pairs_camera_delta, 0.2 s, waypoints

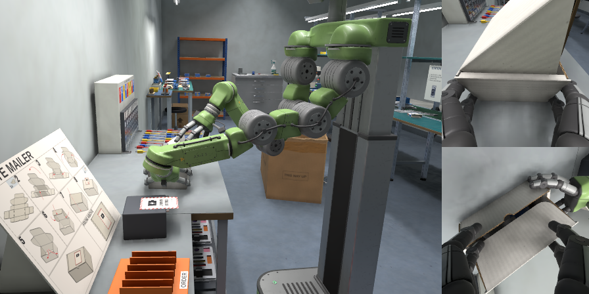R -125 -1 1357, -56 83 -6, -25 -24 -94, 112, tips 18 -64 146, 18 64 146, -18 67 146, -18 -66 147. L -183 111 1272, -3 29 96, 100 2 2, 126, tips 19 74 145, 18 -80 141, -18 -77 145, -18 69 148. Base. Camera 478, 3 -97 -26

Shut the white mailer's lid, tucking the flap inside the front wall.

R: position x=+3 y=+8 z=+0 rotation rx=+6.6 ry=-4.2 rz=-2.2 grip=-1 thumb thumb_x=+0 thumb_y=+0 thumb_z=+0 index index_x=+0 index_y=+0 index_z=+0 middle middle_x=+0 middle_y=-4 middle_z=+1 ring ring_x=+0 ring_y=+3 ring_z=+1 | L: position x=+1 y=+0 z=+1 rotation rx=-0.1 ry=+0.4 rz=+0.2 grip=-3 thumb thumb_x=+1 thumb_y=-3 thumb_z=+1 index index_x=+0 index_y=+9 index_z=+4 middle middle_x=-1 middle_y=+28 middle_z=+7 ring ring_x=-1 ring_y=-29 ring_z=+5 | base forward=+0 left=+0 turn_left=+0.0
